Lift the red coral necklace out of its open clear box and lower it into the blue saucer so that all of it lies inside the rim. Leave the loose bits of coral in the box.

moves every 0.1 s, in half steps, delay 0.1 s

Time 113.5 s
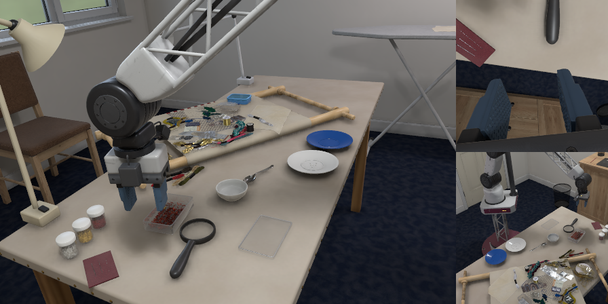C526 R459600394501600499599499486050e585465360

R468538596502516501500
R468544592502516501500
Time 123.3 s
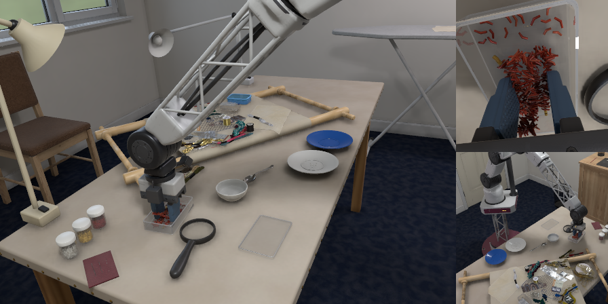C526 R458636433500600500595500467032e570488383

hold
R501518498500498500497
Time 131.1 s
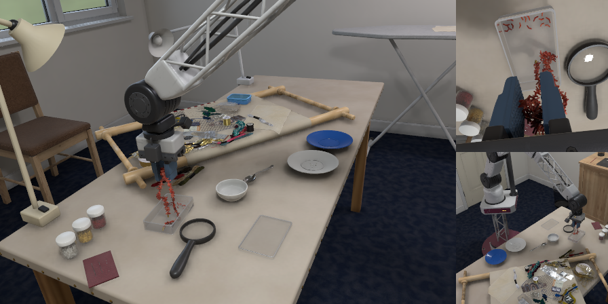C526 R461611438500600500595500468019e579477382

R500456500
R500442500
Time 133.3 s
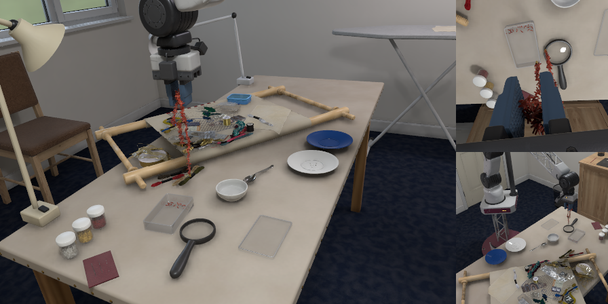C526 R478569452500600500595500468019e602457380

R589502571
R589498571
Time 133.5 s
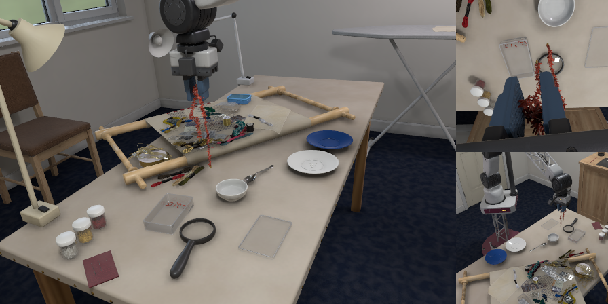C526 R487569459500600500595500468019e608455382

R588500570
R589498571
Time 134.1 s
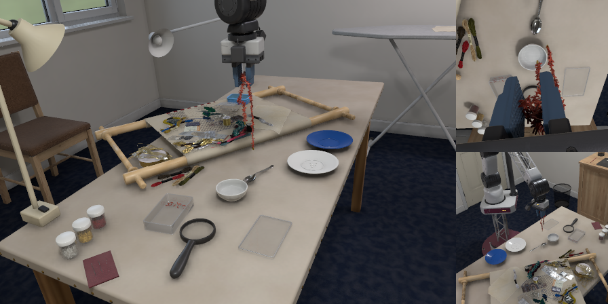C526 R515569481500600500595500468019e621451388

R589500571
R589500571
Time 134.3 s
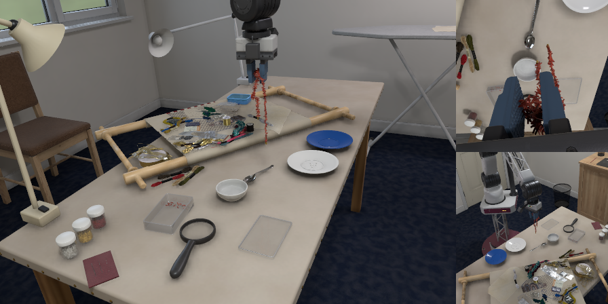C526 R525569489500600500595500468019e625450390

R588500570
R588498570
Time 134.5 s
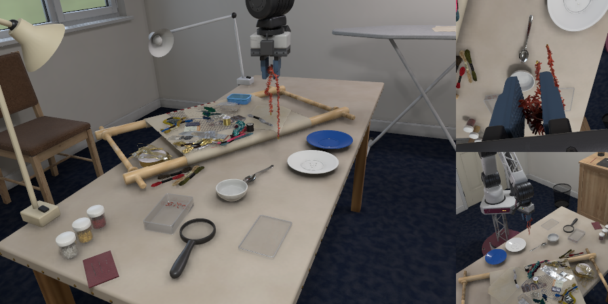C526 R534569496500600500595500468019e629450393

R589500571
R589500571
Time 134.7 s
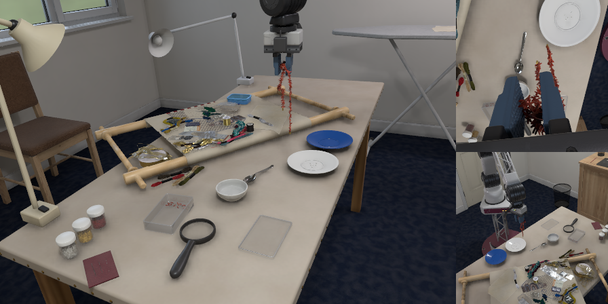C526 R543569503500600500595500468019e633450395

R589502568
R587510567
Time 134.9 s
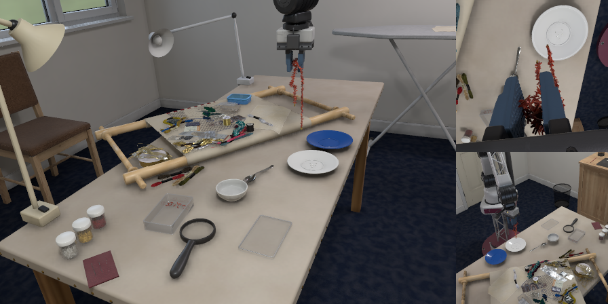C526 R553569510500600500595500468019e636450398

R583522566
R573534558
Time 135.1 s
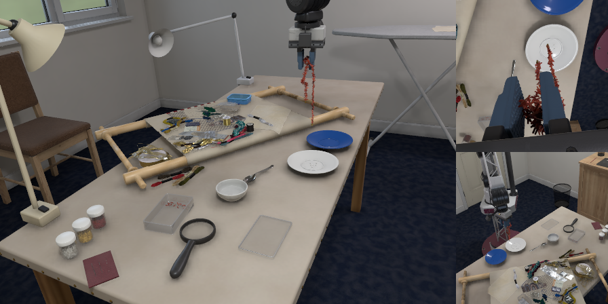C526 R563572519500600500595500468019e639451401

R564540551
R552542543
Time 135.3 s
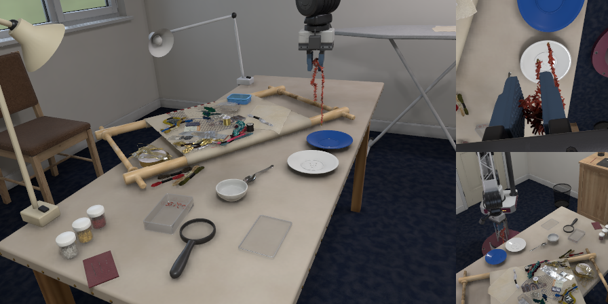C526 R568576523500600500595500468019e641452405

R544538536
R537530528
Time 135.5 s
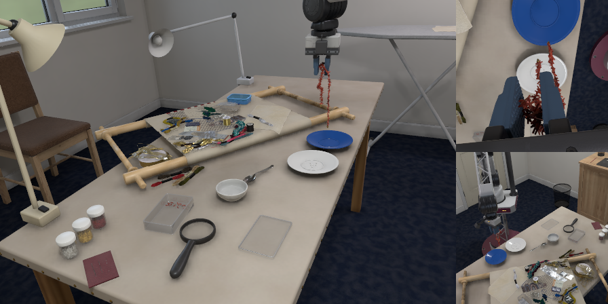C526 R573580527500600500595500468019e641454408

R533526524
R522518518
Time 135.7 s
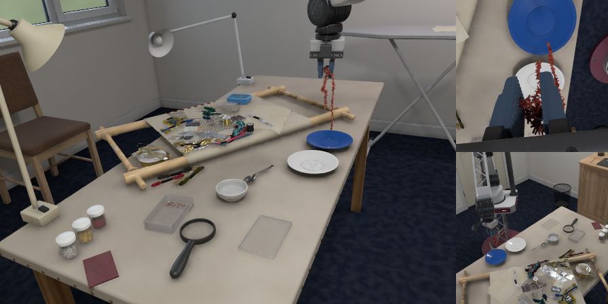C526 R577583530500600500595500468019e642455410

R514514512
R508506506
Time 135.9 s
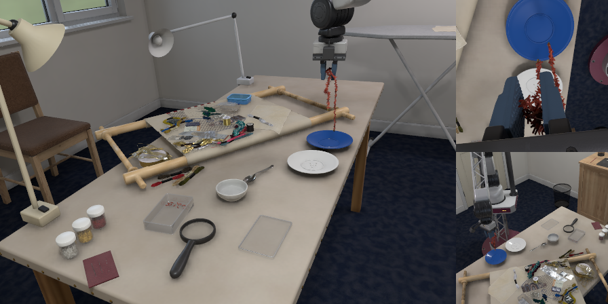C526 R578584531500600500595500468019e643455411

hold
hold
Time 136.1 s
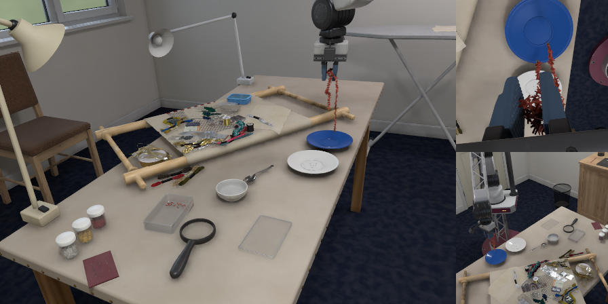C526 R579584531500600500595500468019e643456412

hold
R496510495
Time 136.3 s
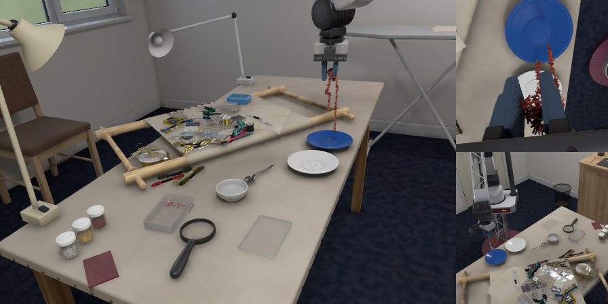C526 R579584531500600500595500468019e643456412

R494524490
R490540484
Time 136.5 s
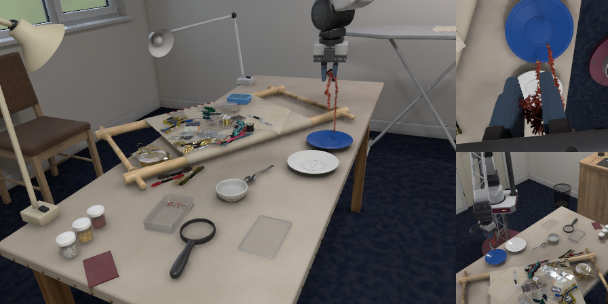C526 R578587530500600500595500468019e642456412

R490550481
R491558486
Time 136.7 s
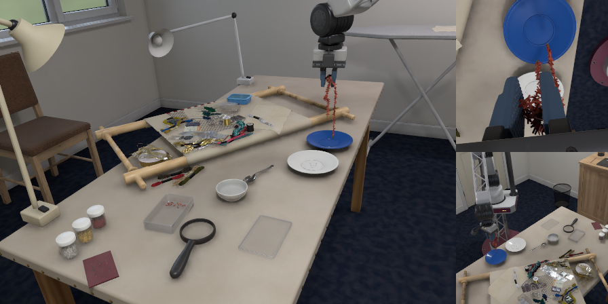C526 R577592528500600500595500468019e641457413

R497560496
R502560505
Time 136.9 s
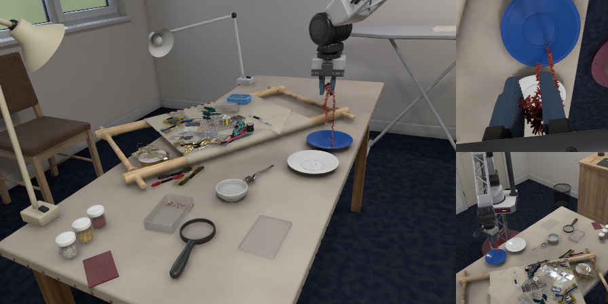C526 R577598528500600500595500468019e639459415

R504560509
R504554509
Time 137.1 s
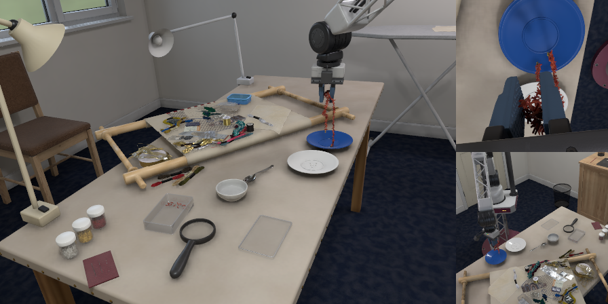C526 R577604528500600500595500468019e638462418

R504542509
R503530508
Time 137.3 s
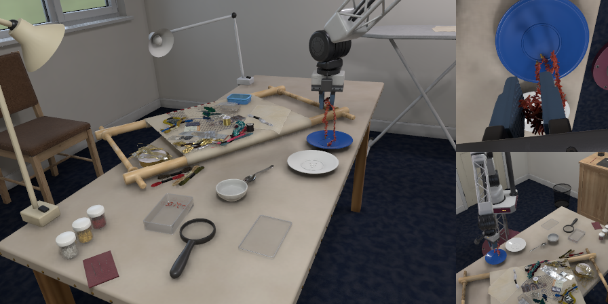C526 R577609529500600500595500468019e637464420

R502522505
R501512503
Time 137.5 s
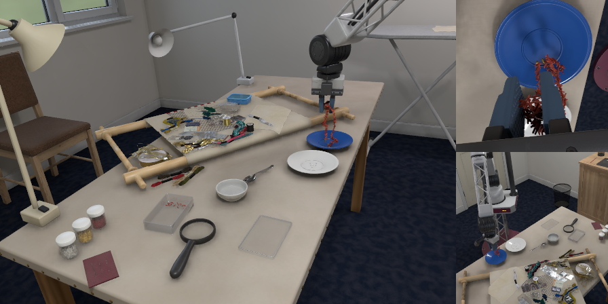C526 R578611530500600500595500468019e637465421

hold
hold
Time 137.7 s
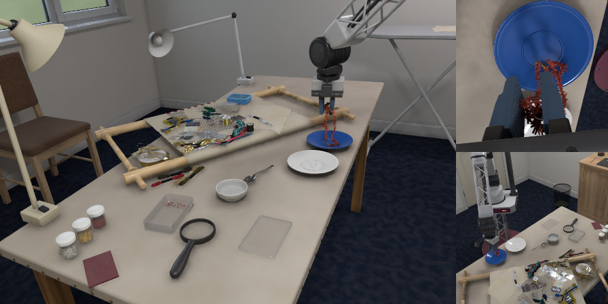C526 R578612530500600500595500468019e637466422

hold
hold
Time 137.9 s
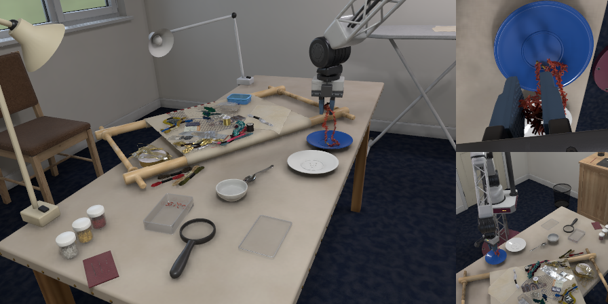C526 R578612530500600500595500468019e637466422

hold
hold
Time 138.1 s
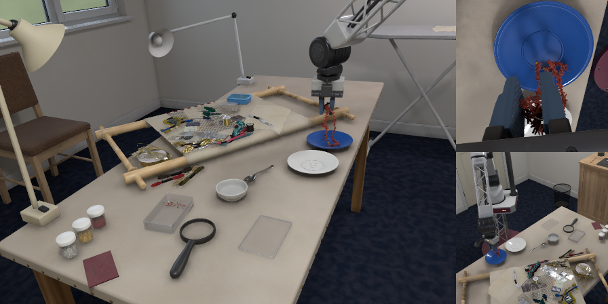C526 R578612530500600500595500468019e637466422

R502512501
R503528504
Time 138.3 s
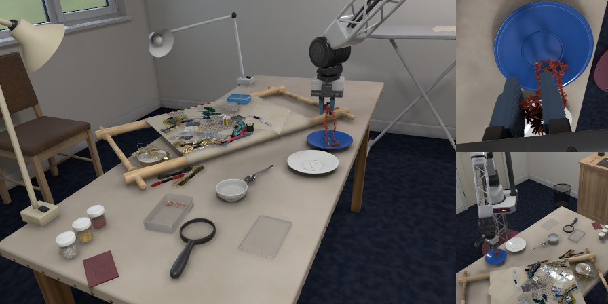C526 R578613530500600500595500468019e637466422

R505544507
R506552510
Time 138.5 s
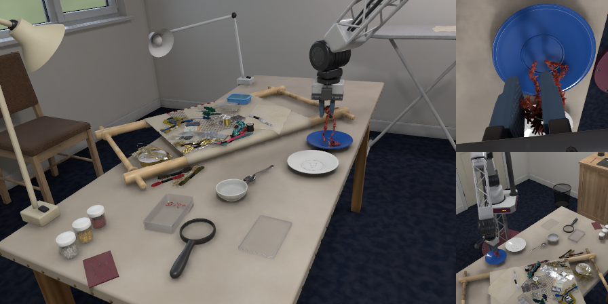C526 R578617531500600500595500468019e636468424

R509556509
R509554509e489520530
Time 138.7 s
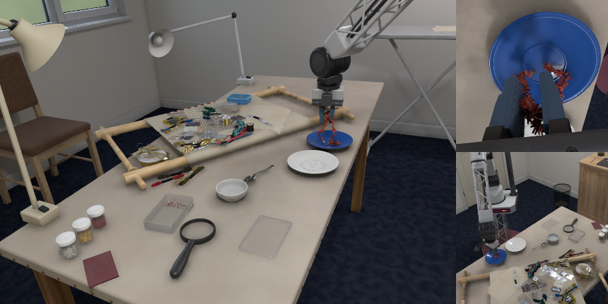C526 R579623532500600500595500468019e635471427

R507544508
R505538507
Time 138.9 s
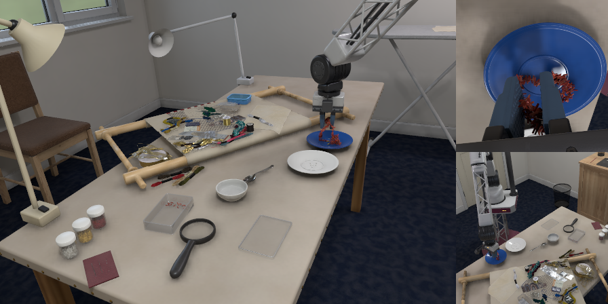C526 R580628533500600500595500468019e634473430

R504528505
R503522504
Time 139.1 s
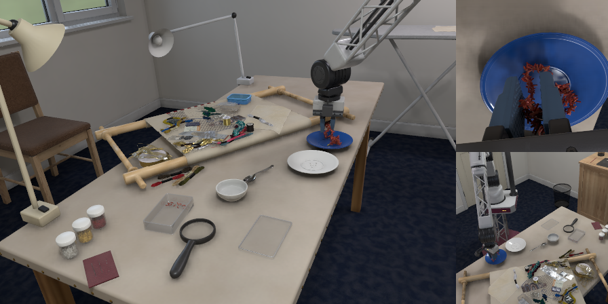C526 R580631533500600500595500468019e633474432

hold
R500504500
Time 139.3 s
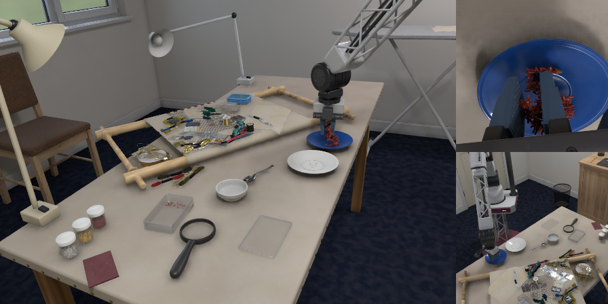C526 R580632534500600500595500468019e633475432

hold
hold
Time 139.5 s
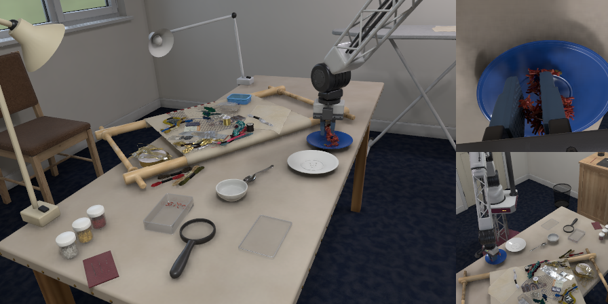C526 R580632534500600500595500468019e633475432

hold
hold
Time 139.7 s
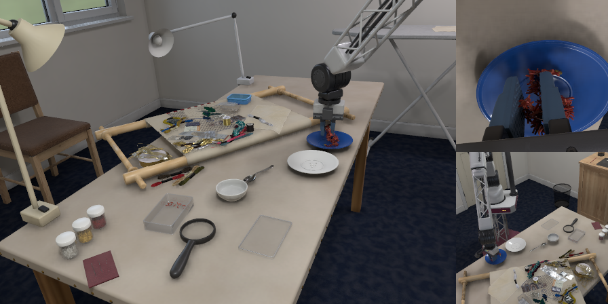C526 R580632534500600500595500468019e633475432

R500500500500500500516
hold
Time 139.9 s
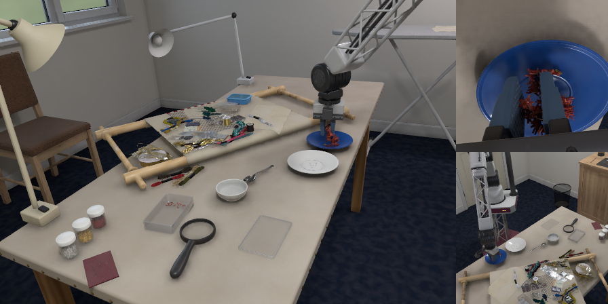C526 R580632534500600500595500468019e633475432

hold
hold
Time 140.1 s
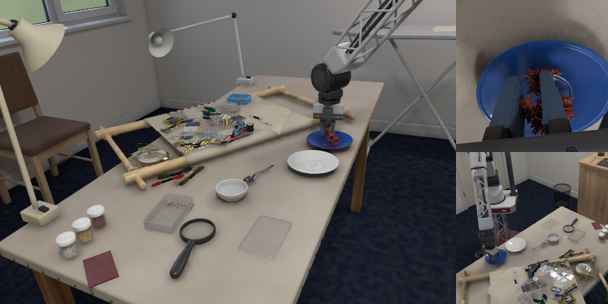C526 R580632534500600500595500468030e633475432

hold
hold
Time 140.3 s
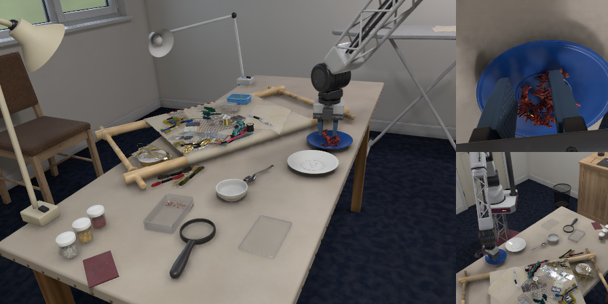C526 R580632534500600500595500468035e633475432

R500496500
R500486500
